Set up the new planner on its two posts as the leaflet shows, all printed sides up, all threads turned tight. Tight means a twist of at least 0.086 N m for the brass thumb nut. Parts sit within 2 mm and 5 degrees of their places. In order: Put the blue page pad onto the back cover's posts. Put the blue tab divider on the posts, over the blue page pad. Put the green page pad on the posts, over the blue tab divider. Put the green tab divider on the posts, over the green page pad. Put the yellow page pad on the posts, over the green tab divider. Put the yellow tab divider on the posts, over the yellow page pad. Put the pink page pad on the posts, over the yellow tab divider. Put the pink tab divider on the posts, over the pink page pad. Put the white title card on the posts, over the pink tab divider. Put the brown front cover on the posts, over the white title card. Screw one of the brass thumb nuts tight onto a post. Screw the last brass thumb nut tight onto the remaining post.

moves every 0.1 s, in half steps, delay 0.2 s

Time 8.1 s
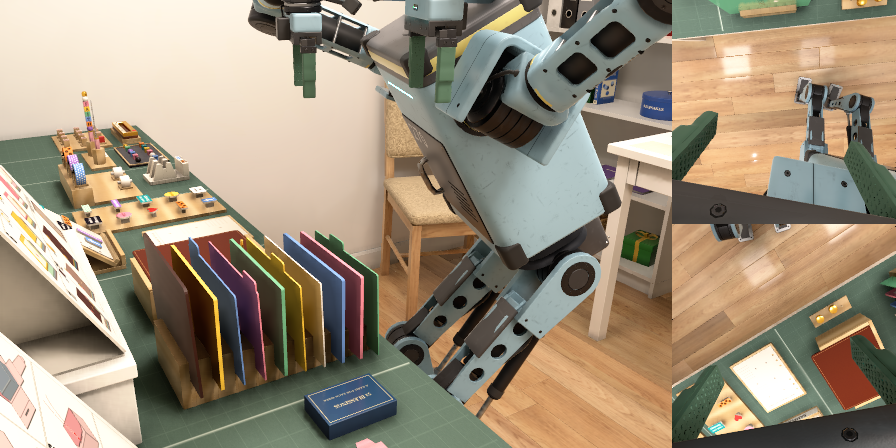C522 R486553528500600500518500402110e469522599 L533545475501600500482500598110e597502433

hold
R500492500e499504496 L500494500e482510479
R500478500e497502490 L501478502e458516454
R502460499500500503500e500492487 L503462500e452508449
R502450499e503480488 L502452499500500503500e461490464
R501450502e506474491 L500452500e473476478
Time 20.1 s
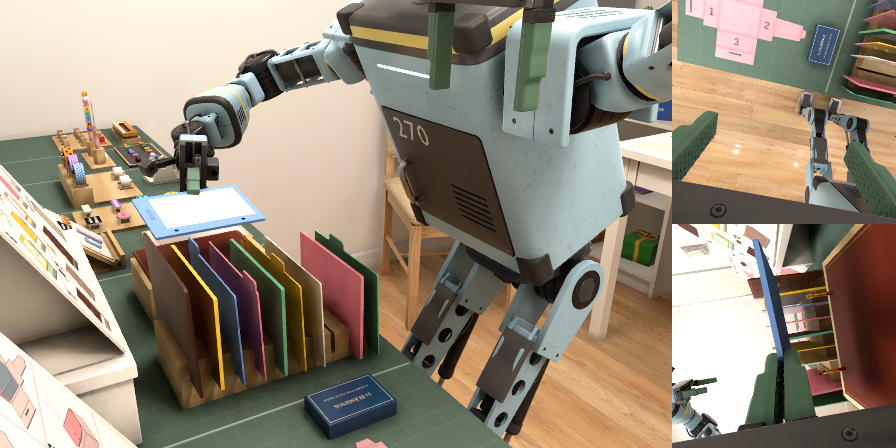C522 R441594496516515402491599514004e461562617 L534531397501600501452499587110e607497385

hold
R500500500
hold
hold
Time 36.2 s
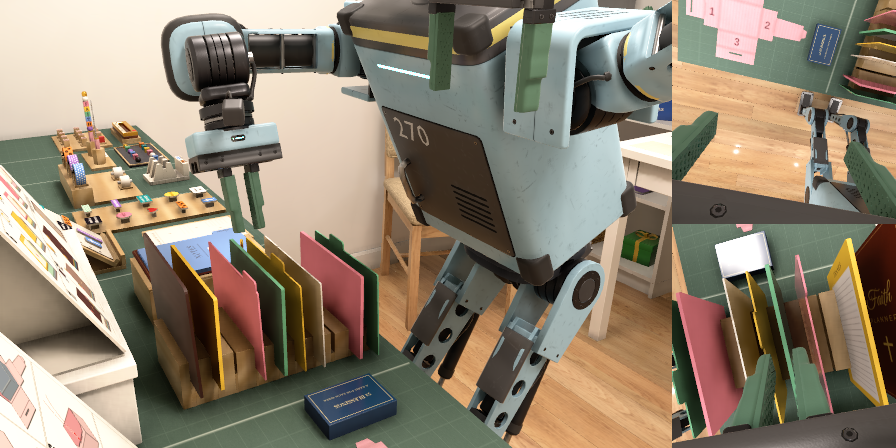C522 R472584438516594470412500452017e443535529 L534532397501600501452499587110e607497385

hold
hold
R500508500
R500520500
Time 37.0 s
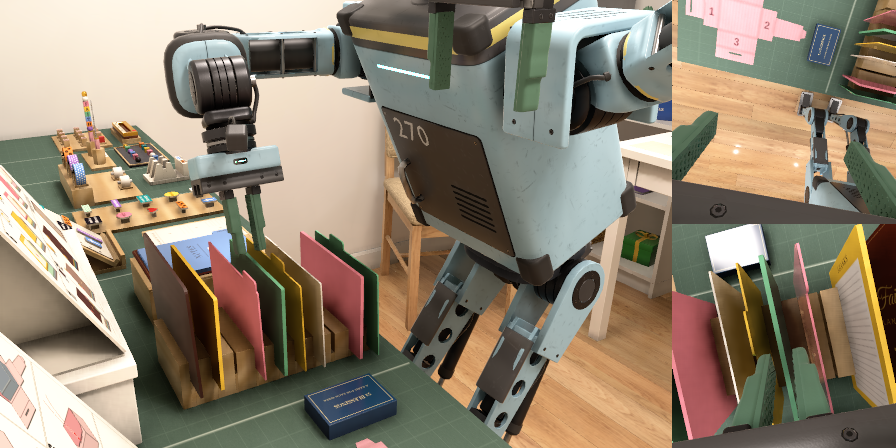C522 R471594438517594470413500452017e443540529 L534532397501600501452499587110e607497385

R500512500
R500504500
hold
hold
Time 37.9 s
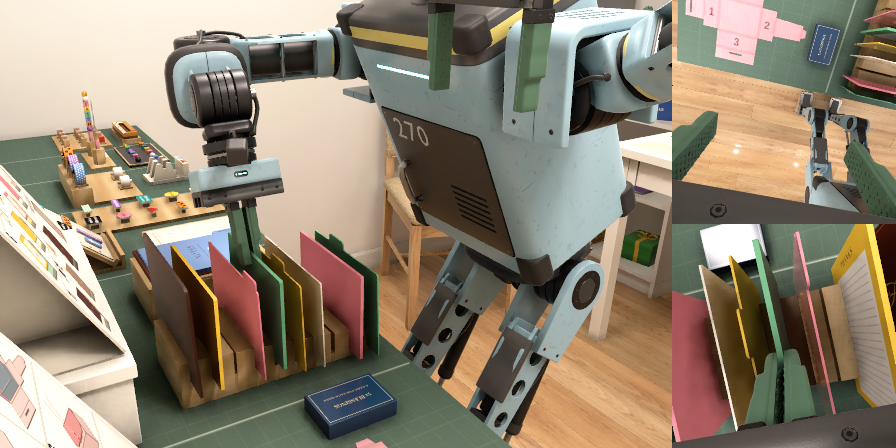C522 R471587438517594470412500452004e443539529 L534532397501600501452499587110e607497385

R496378511
R487384527499502497500
R479398543498504495500e491450545
R469432561496512486500
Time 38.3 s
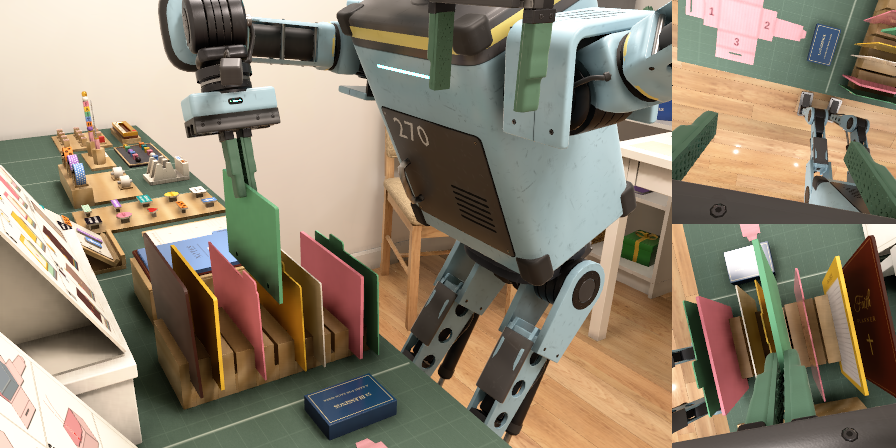C522 R469562442517594470412501453004e443526531 L534532397501600501452499587110e607497385

R463464571493520476500
R462488577490528465500
R464494578489534458500
R465496577487538454500
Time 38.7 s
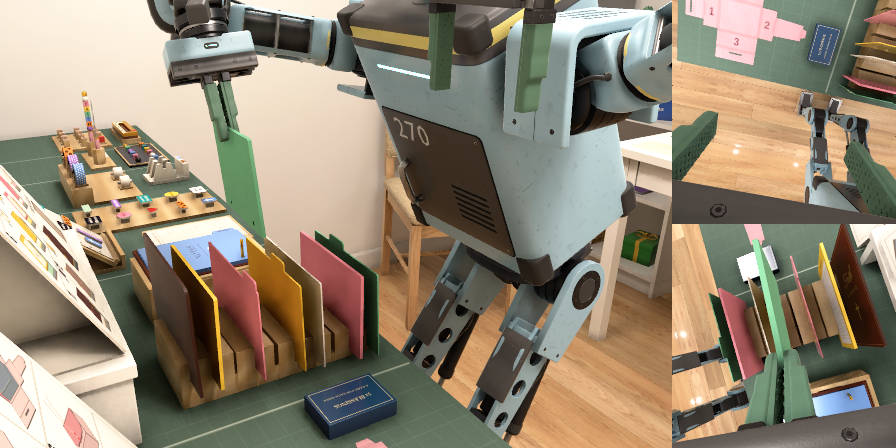C522 R462555457529587460407517468004e438527549 L534532397501600501452499587110e607497385

R465494577487540454500
R467494577487540454500
R466496579487538454500
R464508578487538454500e532538620
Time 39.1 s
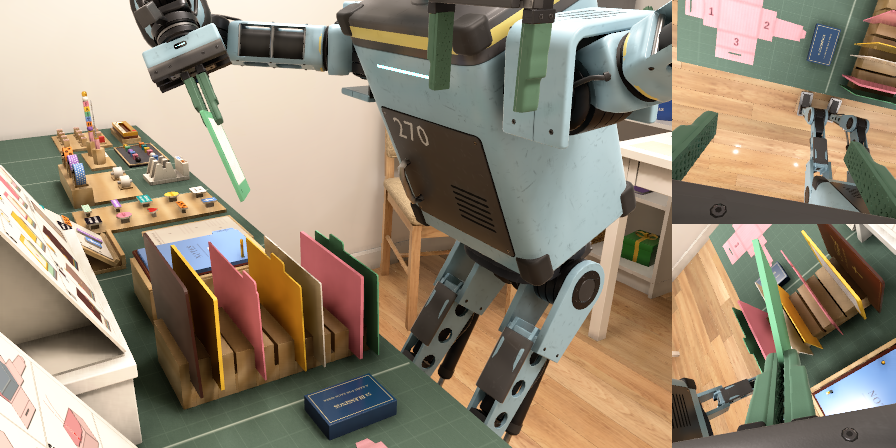C522 R454553474542569441412547492004e437538576 L534532397501600501452499587110e607497385

R460520576487538454500
R461542575487538454500
R464562569487538454500
R469578556487538454500
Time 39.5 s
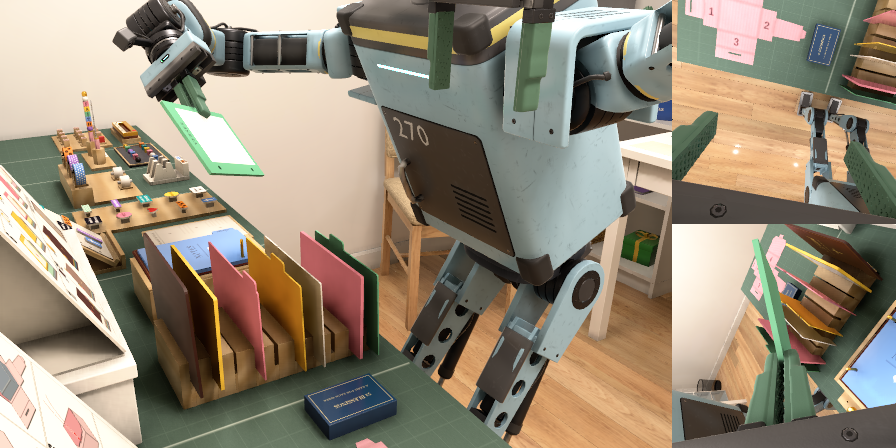C522 R446560490542547423433574509004e446547601 L534532397501600501452499587110e607497385

R474586538487538454500
R483592518487538454500
R489592503488538455500
R492590498489536458500
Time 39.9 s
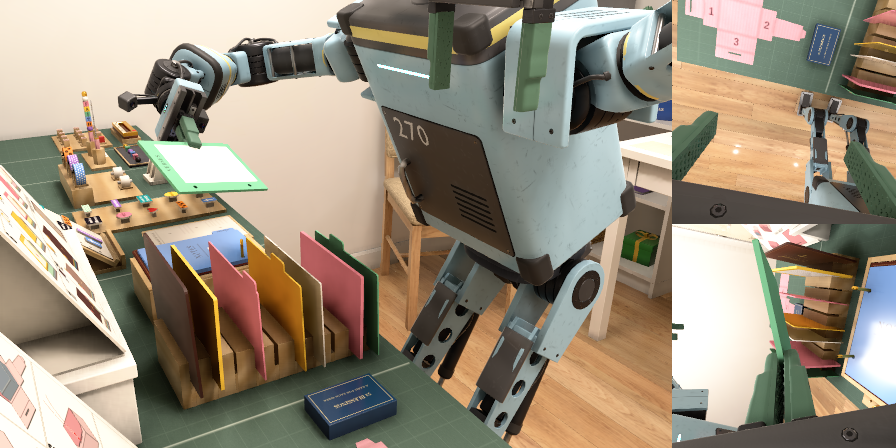C522 R442576497532528410462591515004e457554616 L534532397501600501452499587110e607497385

R492584498490530465500
R494570499493522476500
R498552499496512486500e508526498
R501530498498506495500
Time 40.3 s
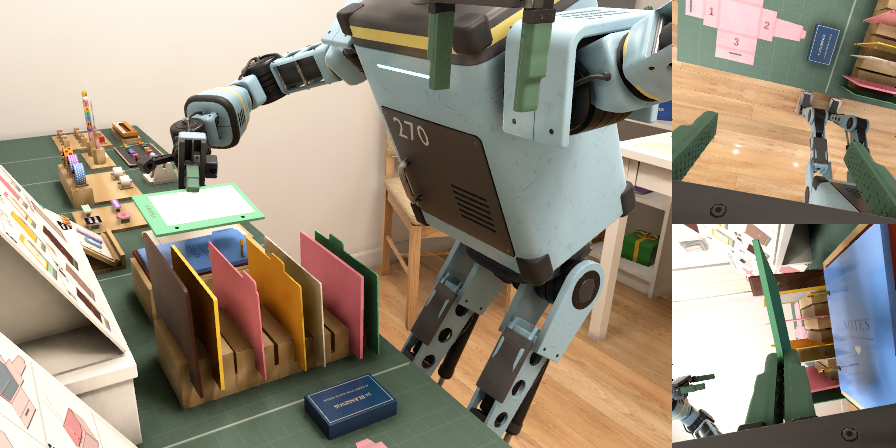C522 R440595497516515402491599514004e462564618 L534532397501600501452499587110e607497385

R501514498
R500504500
hold
hold
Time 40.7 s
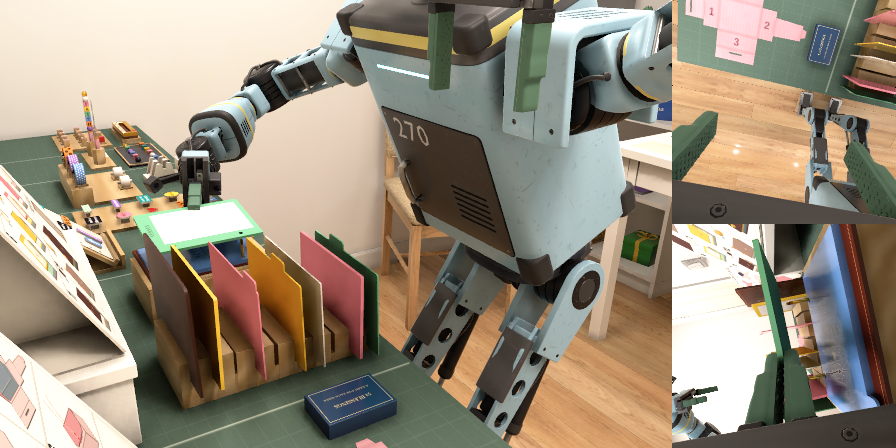C522 R440598497514515402493599514004e463566617 L534532397501600501452499587110e607497385

hold
R500500500498498499500
R502502501
R502504501500498500500
R500504500
R500506500
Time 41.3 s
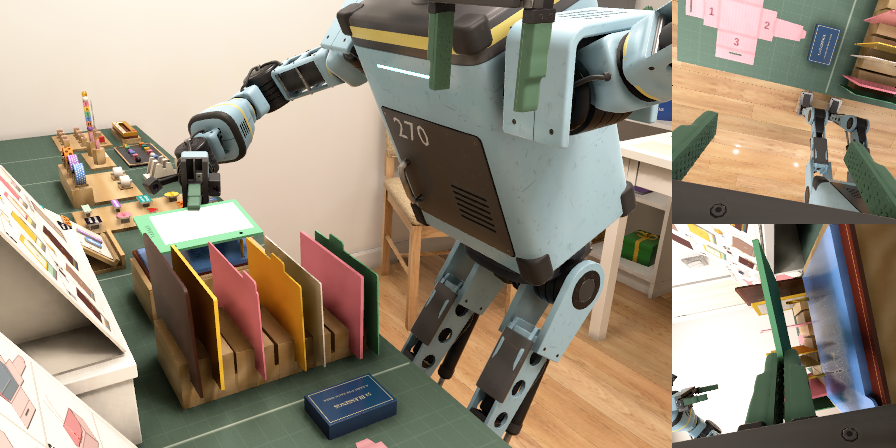C522 R441599497515514402493599513004e462566617 L534532397501600501452499587110e607497385

R500510500
R500510500
R500512500
R500516500502500501500
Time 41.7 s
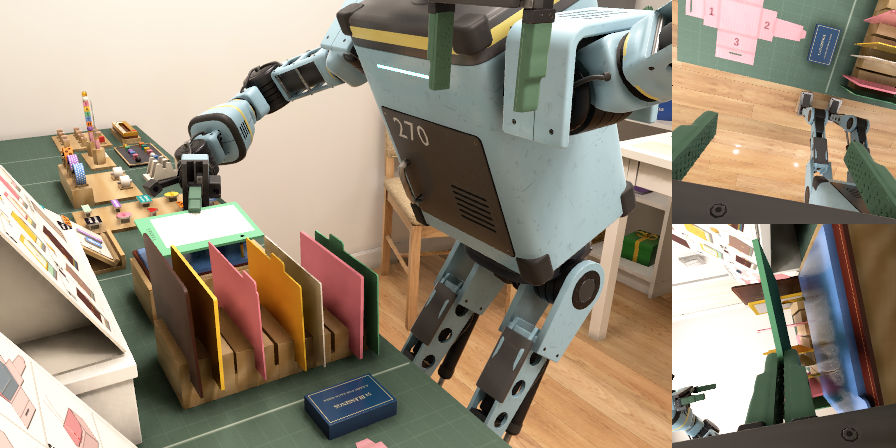C522 R440601497516514402493599513004e463567617 L534532397501600501452499587110e607497385

R501520498504500502500
R501520498505500503500
R501516498505500503500
R500510500504500502500
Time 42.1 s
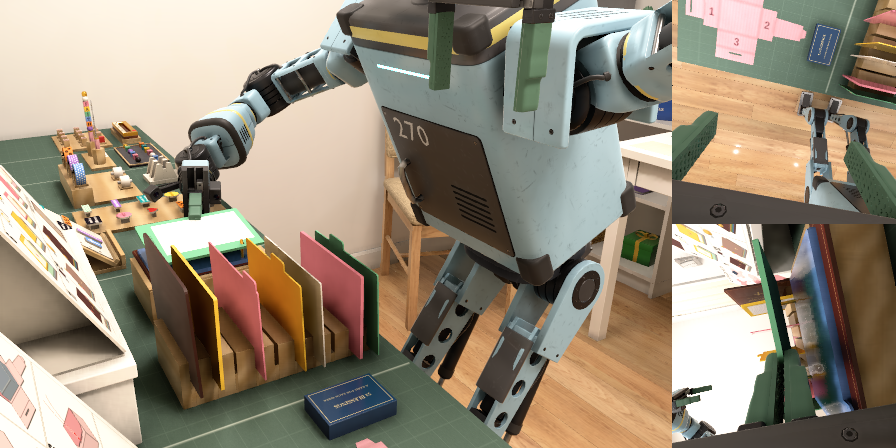C522 R441604497516516403492599515004e462568616 L534532397501600501452499587110e607497385

R500506500502500501500
hold
hold
hold
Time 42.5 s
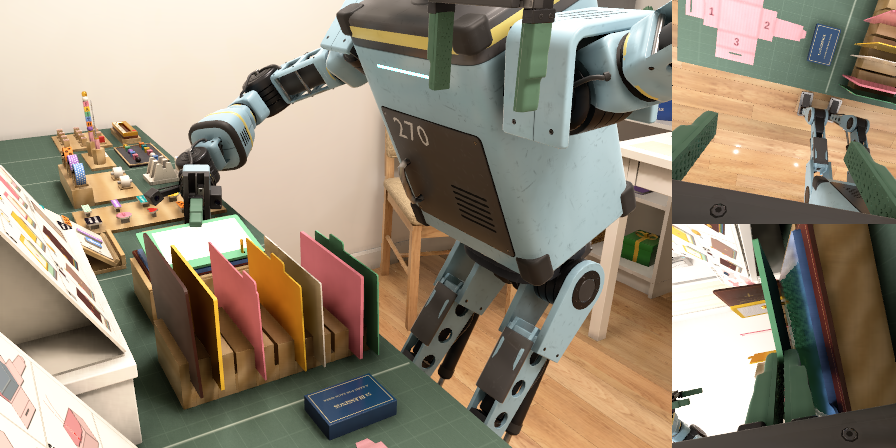C522 R441606497515519403491598517004e462568616 L534532397501600501452499587110e607497385

R500500500500500500510
R500500500500500500509
hold
hold
R497500505
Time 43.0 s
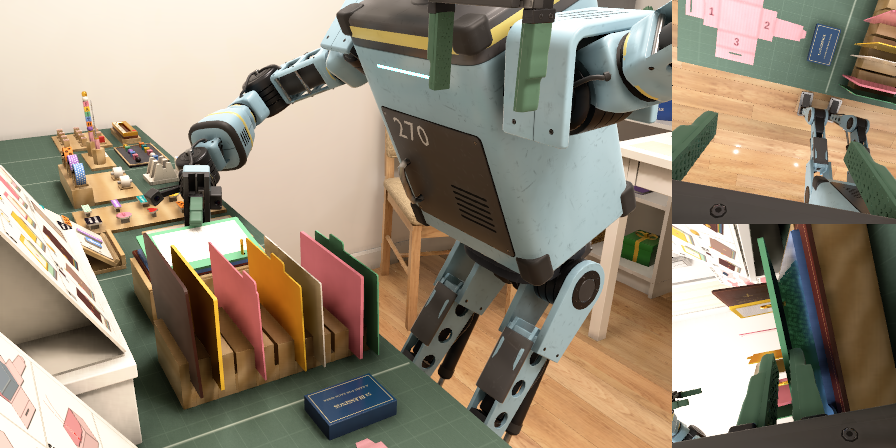C522 R441606497516519403490598517013e462568616 L534532397501600501452499587110e607497385

R493498512
R487496523
R481494535
R481492535500500500504
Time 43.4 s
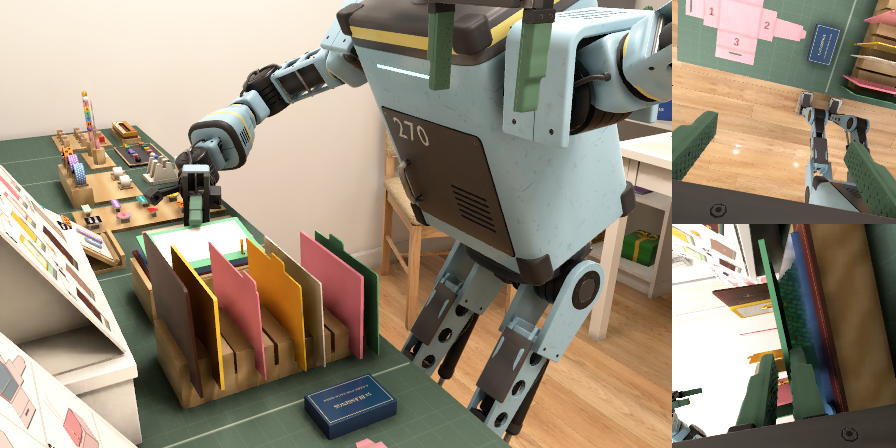C522 R440606499515519403491598517013e463567617 L534532397501600501452499587110e607497385

R487490525
R493480512501498503500
R500464504502492508500
R504444500506484519500
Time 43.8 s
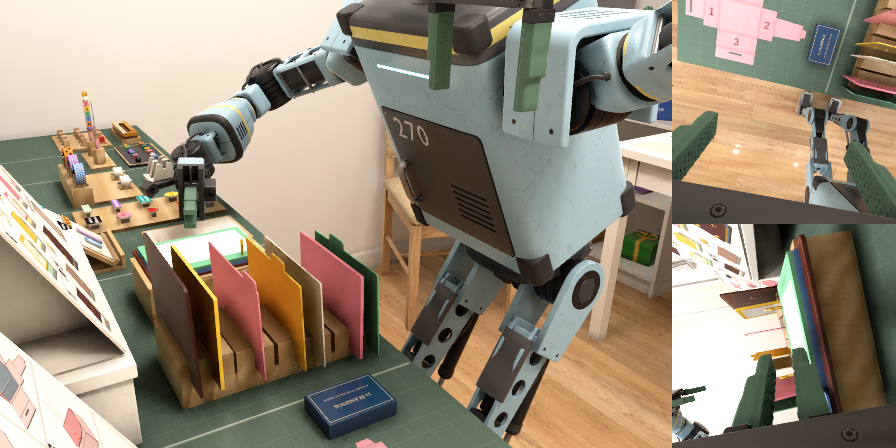C522 R436604505516519403491598518017e464564620 L534532397501600501452499587110e607497385

R507430499508476527500
R514424496510468535500
R527426488512462541500
R544434474513462543500
